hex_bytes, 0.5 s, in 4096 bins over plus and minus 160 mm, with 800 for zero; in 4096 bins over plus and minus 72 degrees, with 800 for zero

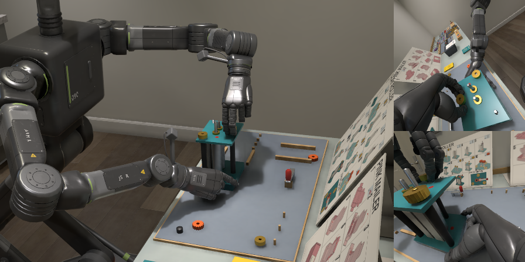R 7 795 1272, 24 64 72, 95 0 -32, 66, tips 16 -8 124, 16 102 125, 6 45 63, -10 43 56, -22 42 51. L 56 652 1311, 0 100 1, 19 -1 98, 23, tips 15 -27 124, 24 -65 126, 7 -65 125, -10 -43 56, -22 -41 51. Base. Camera 821, -3 45 89, 100 6 0

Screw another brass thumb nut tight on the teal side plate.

80080080080080080076E8008008008008008008008008008008008008008008008138087FF80380624DBD27FF7DF8037F380E7FE80180080480680D844800803833800800800
